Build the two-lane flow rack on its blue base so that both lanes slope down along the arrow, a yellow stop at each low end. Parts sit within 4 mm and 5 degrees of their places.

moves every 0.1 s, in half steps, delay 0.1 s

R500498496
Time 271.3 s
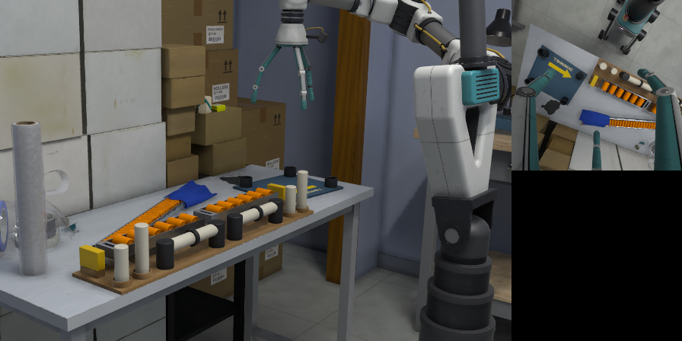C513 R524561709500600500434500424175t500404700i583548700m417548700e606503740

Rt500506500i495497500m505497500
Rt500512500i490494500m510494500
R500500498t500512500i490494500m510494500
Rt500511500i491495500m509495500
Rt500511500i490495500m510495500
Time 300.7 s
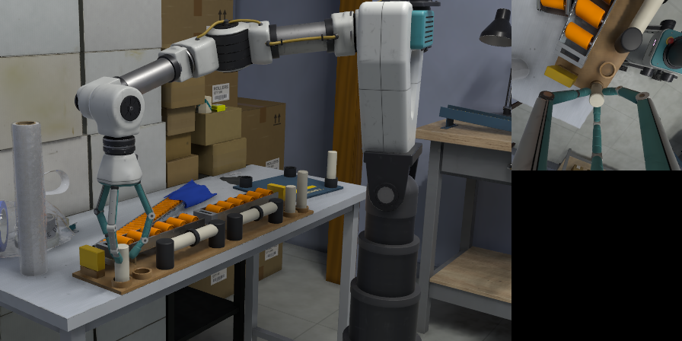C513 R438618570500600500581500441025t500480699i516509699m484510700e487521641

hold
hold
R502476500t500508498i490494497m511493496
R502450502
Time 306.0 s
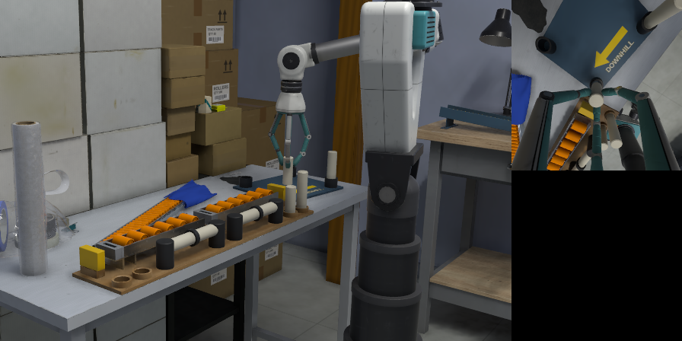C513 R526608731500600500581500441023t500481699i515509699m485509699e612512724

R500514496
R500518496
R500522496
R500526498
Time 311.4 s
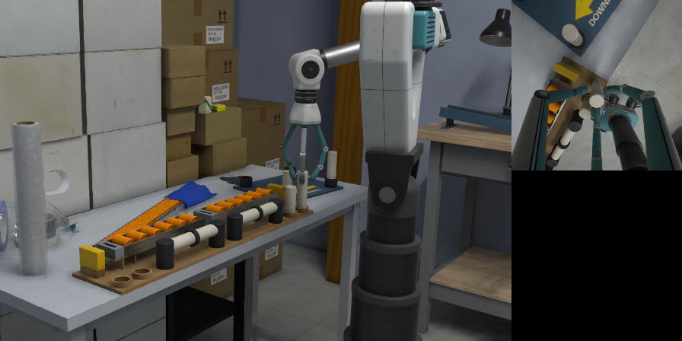C513 R534611701500600500581500441040t500474699i523513699m477513699e616512722

Rt500504500i496498500m504497500
Rt500504500i496498500
Rt500504500i496498500m504498500
Rt500504500i496498500m504498500
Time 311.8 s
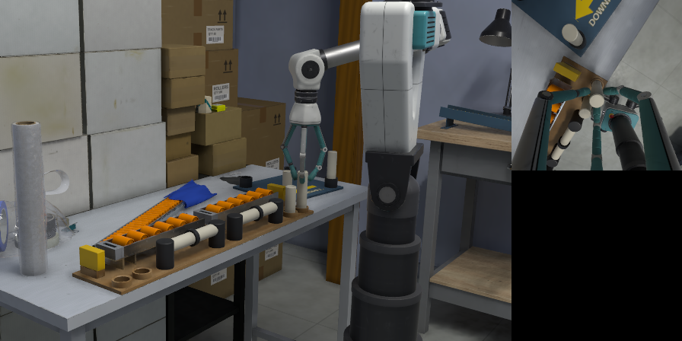C513 R534611701500600500581500441029t500479699i518511699m482510699e616512722

Rt500504500i496497500m504498500
Rt500502499i497498499m503498499
Rt500507497i490494496m510494496
Rt500512495i484490493m516490493
Rt500513496i483490493m517490493
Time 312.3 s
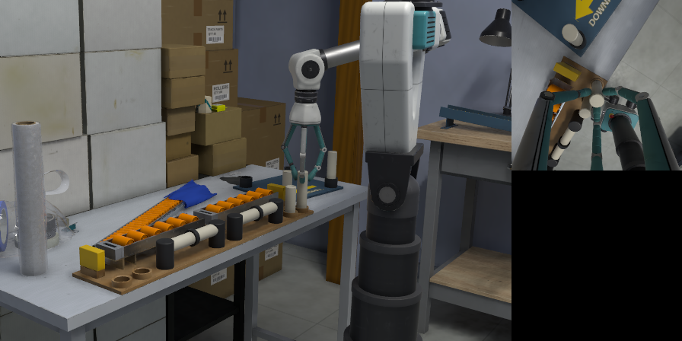C513 R534611701500600500581500441024t500481699i516509699m484509699e616512722

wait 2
R500474496
R500448498
R500412506e528500486
R502390518e532502484
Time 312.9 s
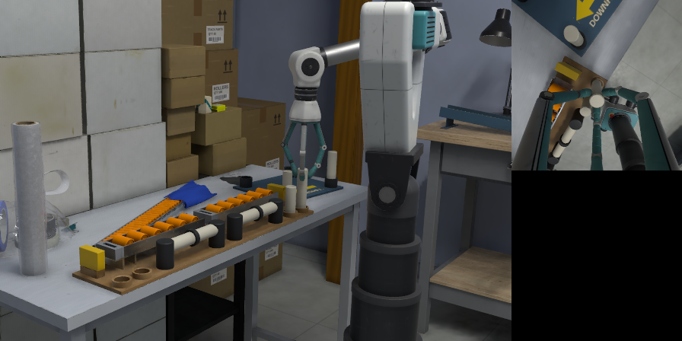C513 R534608701500600500581500441023t500482698i515509699m485509699e617512722

R501386546e530502484
R501400578e524500486
R498430608e514502492
R498462626e506502496
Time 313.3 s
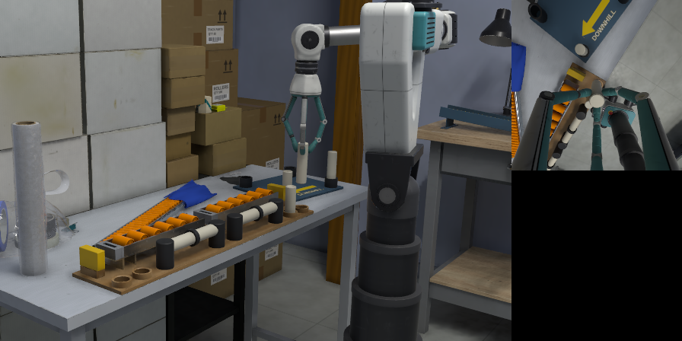C513 R534590708500600500581500441023t500482698i515509699m485509699e622512720

R498484636e496502500
R498494640
R500498640
R500500640
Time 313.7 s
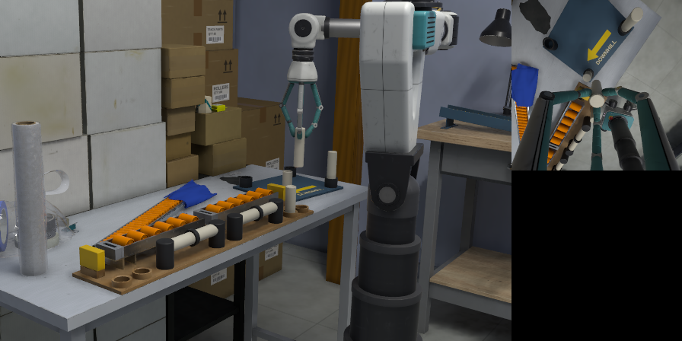C513 R533586730500600499581499441023t500482698i515509699m485509699e622512720

R498500642
R498500642
R498500642
R498500640
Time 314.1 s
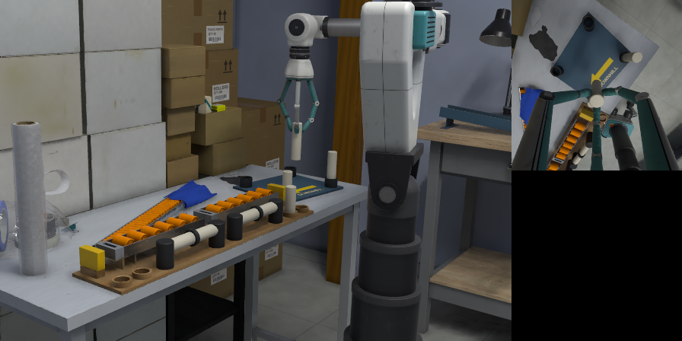C513 R532587754500600499581499441023t500482698i515509699m485509699e616511723

R498502640504500498500
R498506638
R498516634
R500530622e398502521
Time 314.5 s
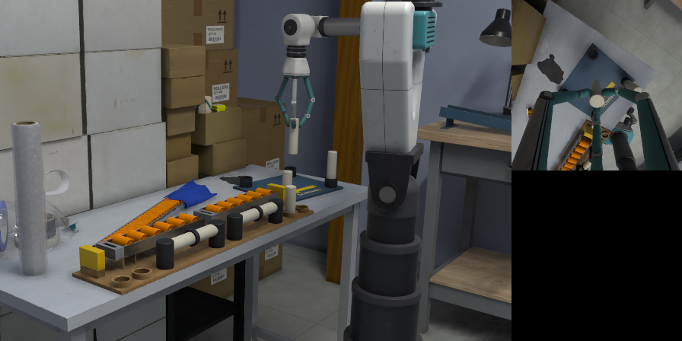C513 R531588777501600499581499441023t500482698i515509699m485509699e604510726

R501546592e412508513
R501554558e432512509
R502548528
R502538508
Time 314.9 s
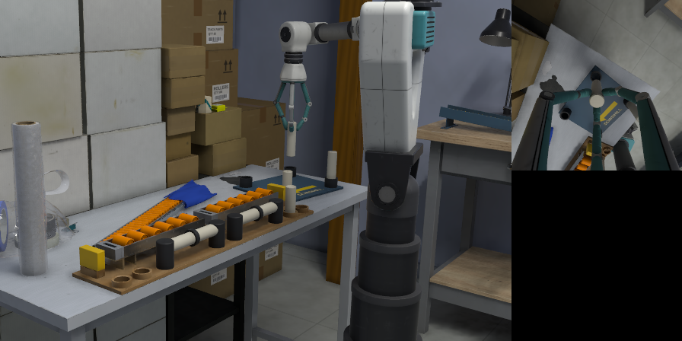C513 R531595795501600499581499441023t500482698i515509699m485509699e590510728

R502520500
R500508496
hold
hold
